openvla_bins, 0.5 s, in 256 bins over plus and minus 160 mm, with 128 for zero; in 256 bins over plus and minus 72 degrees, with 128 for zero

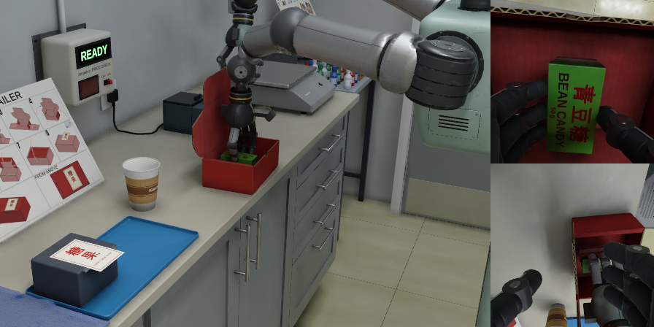R -21 -248 1847, -9 99 13, 94 13 -32, 56, tips 0 -37 145, 23 36 147, 0 36 147, -23 36 147. L -17 -27 1755, -3 93 36, -34 33 -88, 42, tips 0 30 145, 23 -29 147, 0 -29 147, -23 -29 146. Base. Camera 1598, 2 -93 -37

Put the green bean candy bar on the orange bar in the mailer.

128 128 128 128 128 128 113 128 128 128 128 128 128 128 128 128 128 128 128 126 129 126 128 128 128 55 128 128 128 128 128 128 128 128 128 128 128 128 128 128 128
